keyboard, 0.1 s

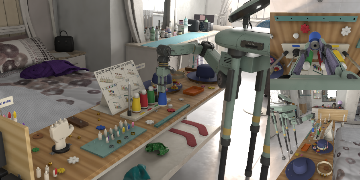R 179 621 1858, 1 100 0, -58 1 -81, 27. Base. Camera 786, 0 32 95, 100 0 0

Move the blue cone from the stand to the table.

> f13 s3 x3
